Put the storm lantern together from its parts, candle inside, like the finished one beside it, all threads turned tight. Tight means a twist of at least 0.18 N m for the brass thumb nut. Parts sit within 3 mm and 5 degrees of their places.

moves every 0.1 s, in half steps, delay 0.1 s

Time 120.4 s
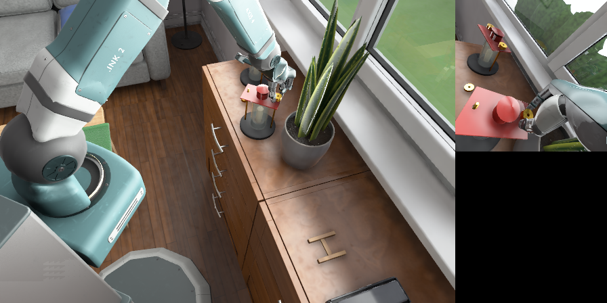C553 R548663421500600499574501567010t516528625i515564626m506544570e485542357

Rt493498500i506502500
Rt487502500i513498500
Rt484507500i515494500
Rt489508500i511492500
Rt497509500i503492499
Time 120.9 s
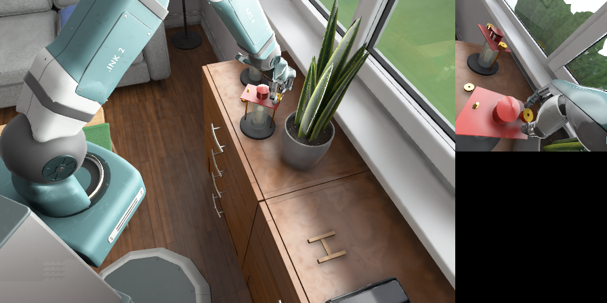C553 R548663421500600499574501567013t504526625i527565626m506544570e485542357

Rt504510499i496490498
Rt508510499i494490498
Rt508506500i495493499
Rt508505500i495494498
Rt509505499i495494497
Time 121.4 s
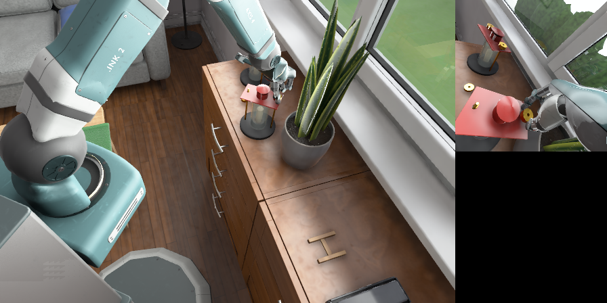C553 R548663421500600499574501567001t502534625i529558626m506544570e485542357

Rt510505499i494495497
Rt511505498i493495497
Rt512506498i493494497
Rt512507498i494493498
Ri495492498
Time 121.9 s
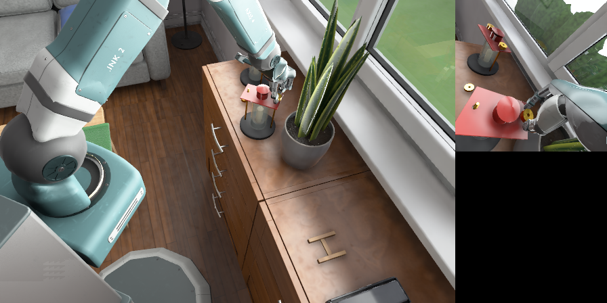C553 R547663421500600499574501567008t508530625i522562626m506544570e485542357

Rt509510498
Rt504499500i497501500
Rt503496499i499504499
Rt501495499
Rt496497499i504503499
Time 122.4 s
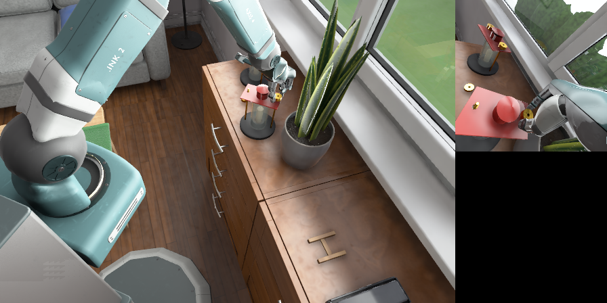C553 R547663421500600499574501567012t516527625i515565626m506544570e485542357

Rt489500500i510500500
Rt484505500i514495500
Rt485508500i513493500
Rt493509500i506492500
Rt502510500i499491499
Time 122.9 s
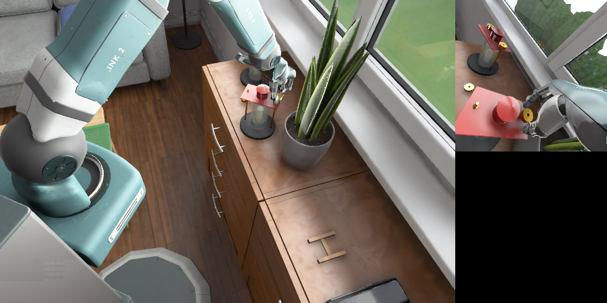C553 R548663421500600499574501567011t502528624i529563625m506544570e485542357

Rt507510499i494490498
Rt509506500
Ri495494498
Rt508505500i495494498
Rt509505499i494495498
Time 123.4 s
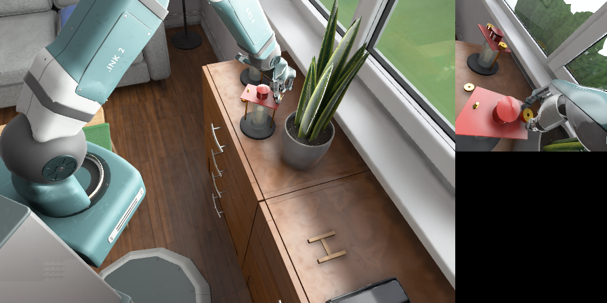C553 R548663421500600499574501567002t502534625i528558625m506544570e485542357

Rt511505498i494495497
R509502488t512505498i494494497
Rt512507498i494493497
Rt511508498i494492498
Rt510509498i496492498
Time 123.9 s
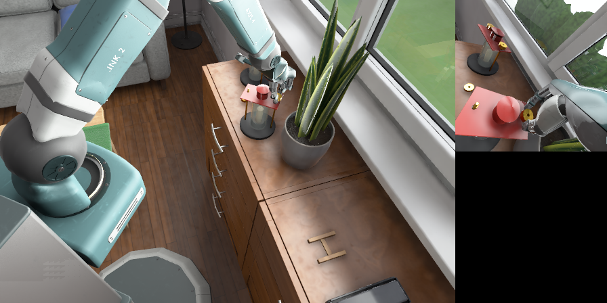C553 R548663421500600499574501567009t509529625i521562626m506544570e485542357

Rt506500500i497501500
Rt503498500i498503500
Rt502496499i499505499
Rt498497499i501504499
Rt492499500i508501500
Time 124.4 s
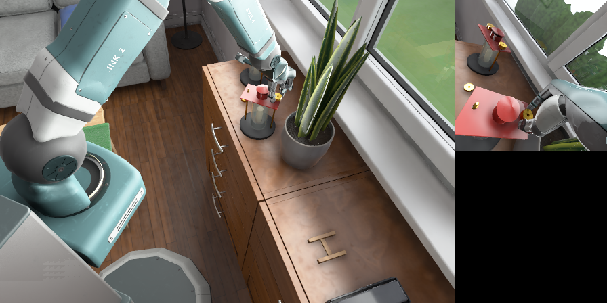C553 R548663421500600499574501567013t517526625i515566626m506544570e485542357

Rt485503500i513497500
Rt484507500i514493500
Rt490508500i509492500
Rt499509499i502491499
Rt506510499i496490498
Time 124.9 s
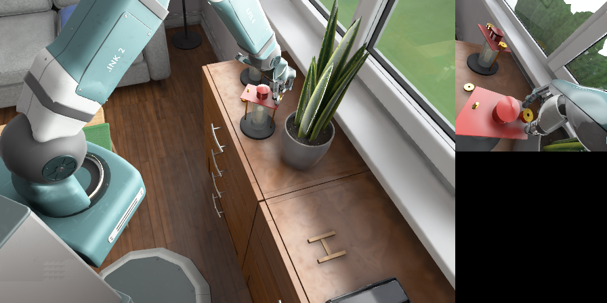C553 R548663421500600499574501567008t500530625i531562625m506544570e485542357

Rt508510499i494490498
Rt508505500i495494498
Rt508505500i495494498
Rt509505499i495495497
Rt510505499i494495498
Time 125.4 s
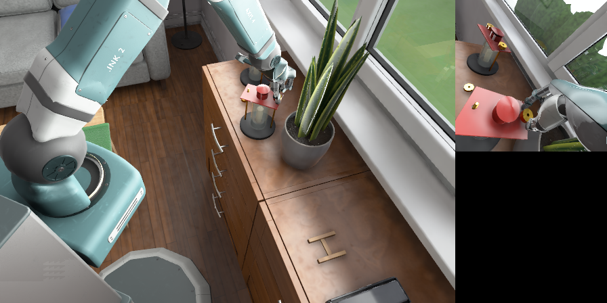C553 R548663421500600499574501567002t502534625i528558626m506544570e485542357

Rt511505498i493495497
Rt512506498i493494498
Rt512507498i494493498
Rt511509498i496492498
hold
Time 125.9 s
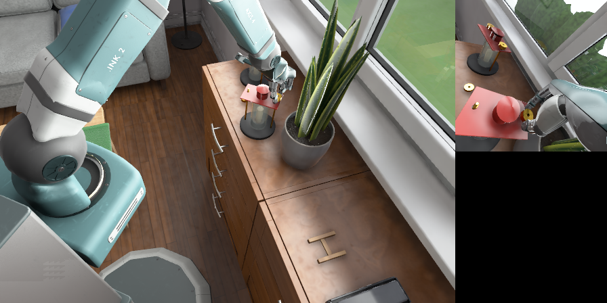C553 R548663421500600499574501567009t510529625i519563626m506544570e485542357

Rt504499499i498502499
Rt502496499i498505499
hold
Rt494497500i504503500
Rt487501500i511498500
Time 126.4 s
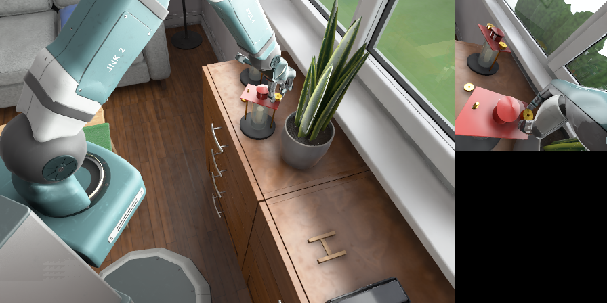C553 R548663421500600499574501567015t516526624i515567625m506544570e485542357

Rt484506500i515494500
Rt488509500i512492500
Rt496509500i505492500
Rt503510500i498491499
Rt507510500i494490498
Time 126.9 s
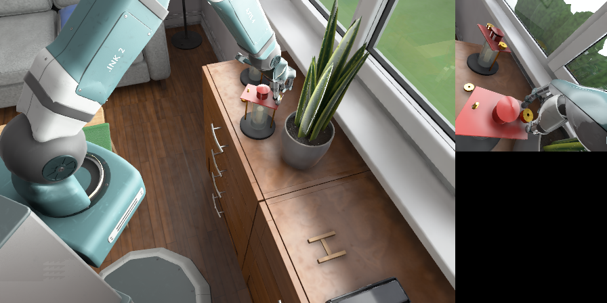C553 R548663421500600499574501567005t500532624i531560626m506544570e485542357

Rt509506500i495493498
Ri495494498
Rt508505499
Rt509505498i494495497
Rt511505498i494495497
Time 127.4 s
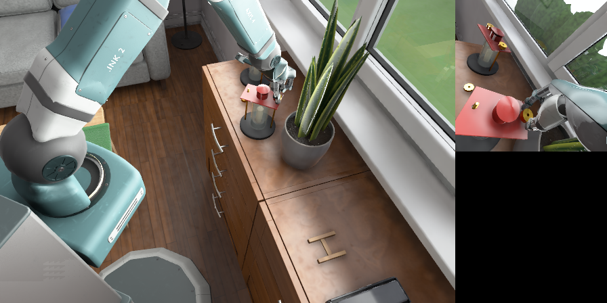C553 R548663421500600499574501567002t503534625i527558626m506544570e485542357

Rt512505498i493495497
Rt512507498i493493497
Rt511508498i494492498
Ri497492498
Rt505500500i498501500
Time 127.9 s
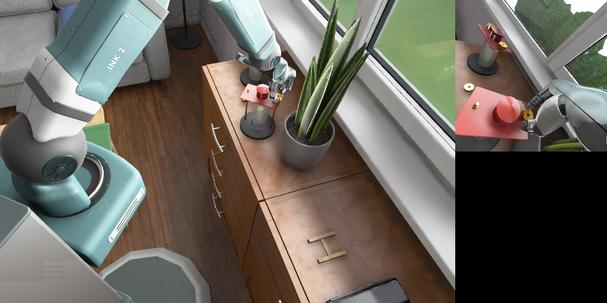C553 R548663421500600499574501567010t512528625i517563626m506544570e485542357

Rt503497500i499504500
Rt502496500i499505500
Rt497497500i502503500
Rt490500500i508500500
Rt485504500i514496500
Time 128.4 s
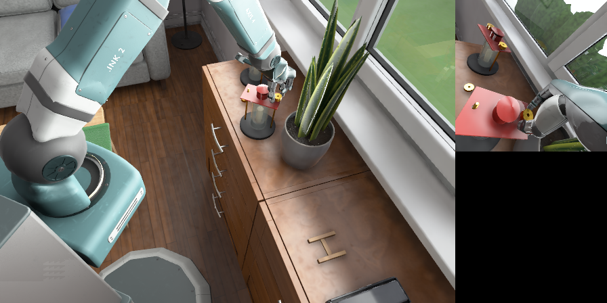C553 R548663421500600499574501567016t516525625i515568626m506544570e485542357

Rt485507499i514493499
Rt492508499i508492499
Rt500509500i500491499
Rt507510499i495490498
Rt508510499i494491498
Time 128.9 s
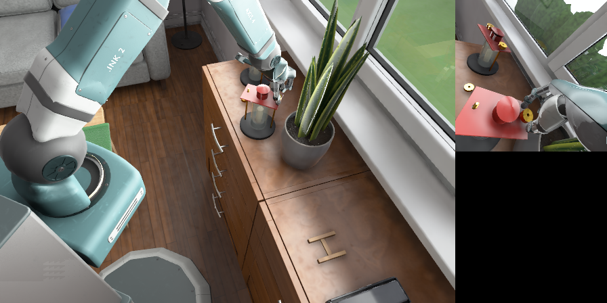C553 R548663421500600499574501567004t500533624i531559625m506544570e485542357

Rt508506499i495494498
Rt508505500
Rt509504499i495495497
Rt510505499i494495498
R507502487t512505498i493495497
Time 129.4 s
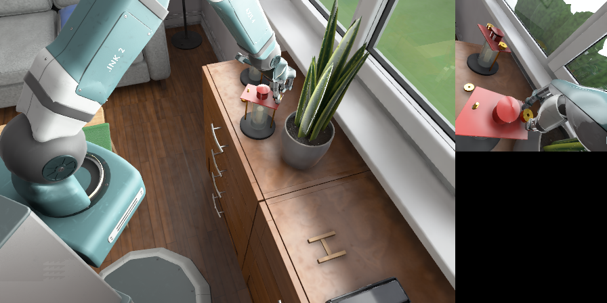C553 R548663421500600499574501567003t503533625i527558626m506544570e485542357

Rt512506498i493494498
Rt512508498i494493498
Rt510509498
hold
Rt503498499i498502499
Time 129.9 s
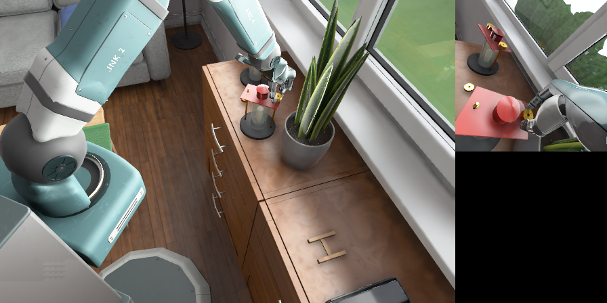C553 R548663421500600499574501567010t513529625i517563626m506544570e485542357

Rt502495499i498505499
Rt500496500i500504500
Rt493498500i506502500
Rt487502500i513497500
Rt484507500i515493500
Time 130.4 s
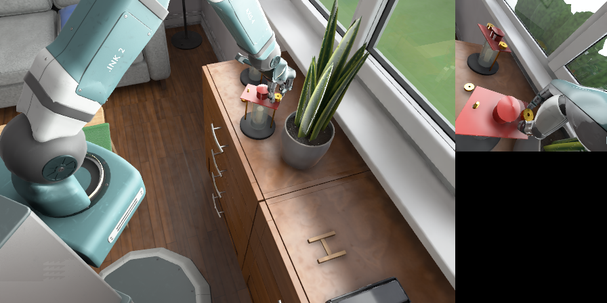C553 R548663421500600499574501567016t515524624i517568626m506544570e485542357

Rt489508500i510492500
Rt497509500i503492499
Rt504510499i496491498
Rt508510499i494490497
Rt508506500i495493498
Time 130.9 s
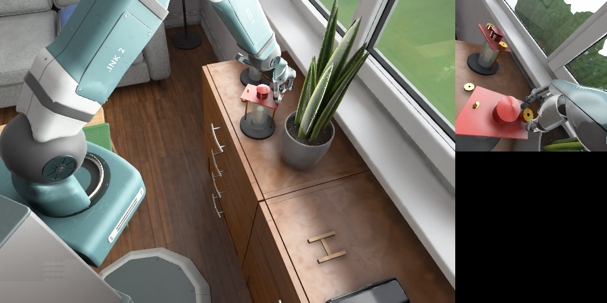C553 R548663421500600499574501567002t501534625i530558625m506544570e485542357

Rt508505500i495494498
Rt509505499i495494498
Rt510505499i494495498
Rt511505498i494495497
Rt512506498i493494497
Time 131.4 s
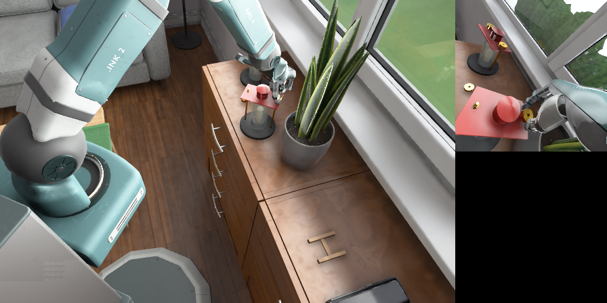C553 R548663421500600499574501567004t504532625i526560626m506544570e485542357

Rt512507497i494493497
Rt511508498i495492498
Ri497491498
Rt504499500i497501500
Rt502496500i498504500
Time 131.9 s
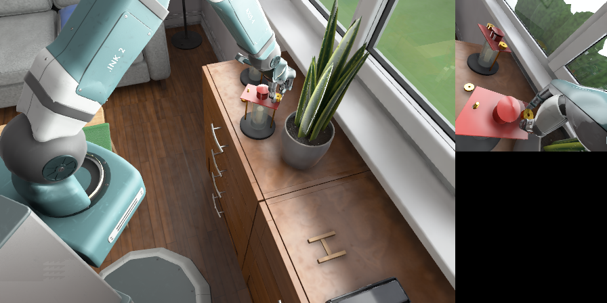C553 R548663421500600499574501567010t515529625i516564626m506544570e485542357

Rt501496500
Rt496497500i504503500
Rt489500500i510500500
Rt484505500i515495500
Rt485508499i513493499
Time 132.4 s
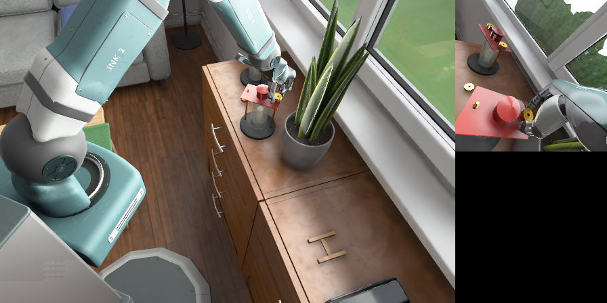C553 R548663421500600499574501567016t512524625i519567626m506544570e485542357

Rt493509500i506492499
Rt502510499i499491498
Rt507510499i494490498
Rt509506500
Rt508505500
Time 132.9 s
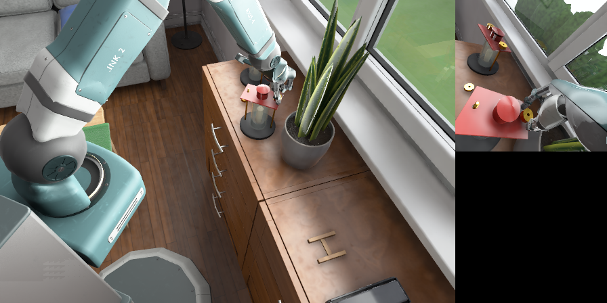C553 R548663421500600499574501567001t501535624i530558625m506544570e485542357

Rt508505500i495494498
Rt509505499i494495498
Rt511505498i494495497
Rt512505498i493494497
Rt512507498i494494497
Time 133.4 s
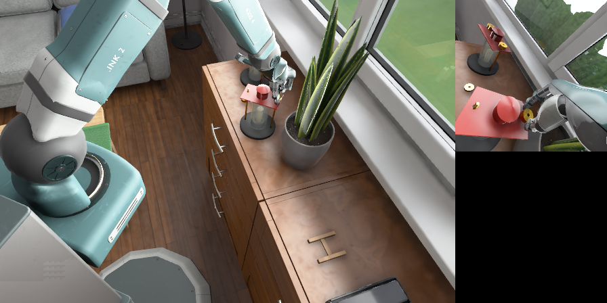C553 R547663421500600499574501567005t504532625i524560626m506544570e485542357

Rt511508498i494492498
Rt509509497
Rt506500500i497500500
Rt503497499i498503499
Rt502495500i499504500
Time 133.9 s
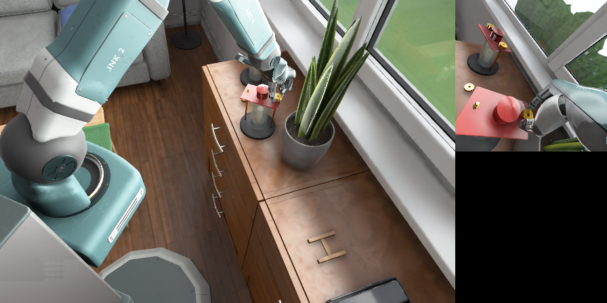C553 R548663421500600499574501567010t515528625i516564626m506544570e485542357

Rt498496500i501503500
Rt492499500i508501500
Rt485504500i513497500
Rt484508500i514493500
Rt490508500i509492500
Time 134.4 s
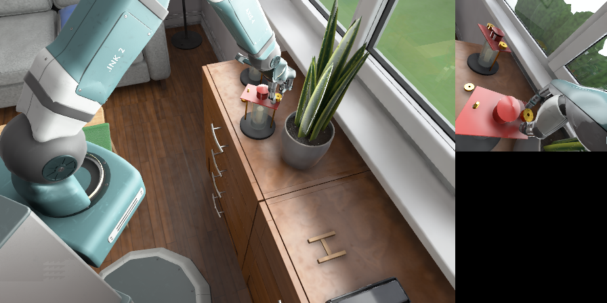C553 R548663421500600499574501567015t509525625i522567626m506544570e485542357

Rt499509500i501492499
Rt506510499i495490498
Rt508510499i494490497
Rt508505500i496493498
Ri496494498
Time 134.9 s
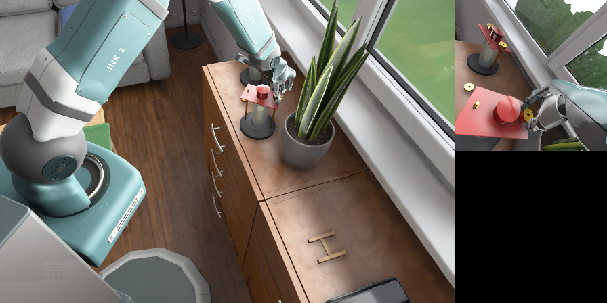C553 R548663421500600499574501567001t502535625i528558626m506544570e485542357

Rt508505499i495494497
Rt509505498i495495497
Rt510505498i495495497
Rt510505498i494494497
Rt510506499
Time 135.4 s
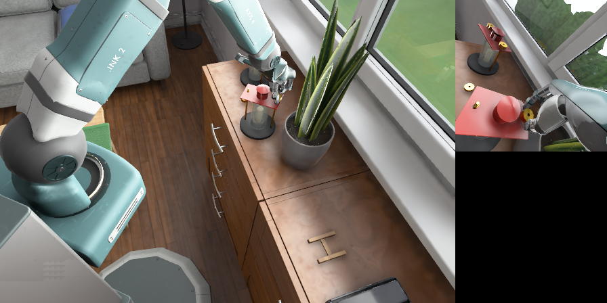C553 R548664421500600499574501567006t505532624i525561625m506544570e485542357

Rt509507498i495493497
Rt508508498
Rt502498500i499502500
Rt500496500i501504500
Rt499496500i502504500
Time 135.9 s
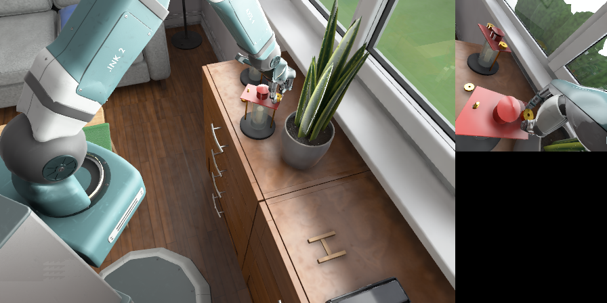C553 R548664421500600499574501567011t511528625i519564626m506544570e485542357

Rt496498500i505501500
Rt491502500i508498500
Rt489506500i510495500
Rt492507500i508493500
Rt498508500i502493500
